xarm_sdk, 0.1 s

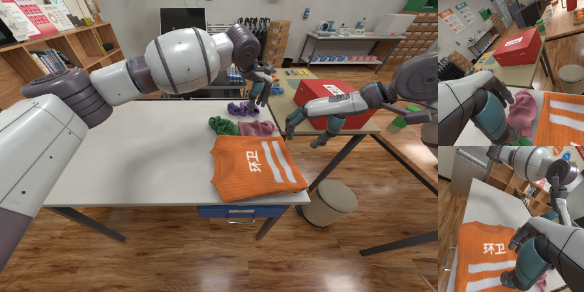R 571 -271 1035, 5 8 -100, 50 86 9, 52, tips 21 22 153, 29 94 154, 6 95 155. L 780 -161 1033, 0 0 -100, -70 71 0, 52, tips 22 -22 153, 30 -94 155, 5 -94 154. Base. Head 0 46. Camera 228 0 1355, 70 0 -72, 0 -100 0
right.set_servo_cartesian([571.4, -271.3, 1035.4, 174.6, 0.0, 149.8])
right.set_gripper_position(374)
right.move_thumb(21.4, 21.6, 153.1)
right.move_index(29.4, 94.3, 154.1)
right.move_middle(5.7, 94.5, 154.6)
left.set_servo_cartesian([779.5, -160.6, 1032.6, 179.7, 0.0, -135.3])
left.set_gripper_position(372)
left.move_thumb(21.5, -21.6, 153.1)
left.move_index(29.9, -94.0, 154.9)
left.move_middle(5.4, -94.2, 154.1)
base.move(0.0, 0.0, 0.0)
head.move(0.0, 45.8)

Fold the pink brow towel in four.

right.set_servo_cartesian([571.3, -271.1, 1035.4, 174.6, 0.0, 149.8])
right.move_thumb(21.3, 21.3, 153.1)
right.move_index(29.5, 94.5, 154.3)
right.move_middle(5.7, 94.9, 154.2)
left.set_servo_cartesian([781.5, -160.6, 1029.6, 179.7, 0.0, -136.3])
left.set_gripper_position(345)
left.move_thumb(21.5, -24.6, 153.1)
left.move_index(29.9, -90.0, 154.9)
left.move_middle(5.4, -91.2, 154.1)
